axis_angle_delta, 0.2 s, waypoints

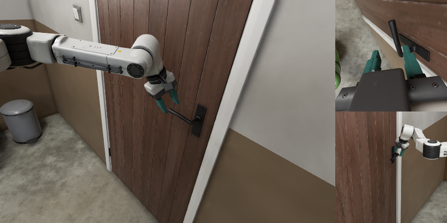R 303 -653 1078, -20 -41 -89, -12 -89 44, 46. Camera -68 -193 1442, 53 -64 -56, -72 -69 11

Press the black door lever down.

position: -0.3 -2.3 -3.3; rotation: -0.26 0.22 0.94 5.3
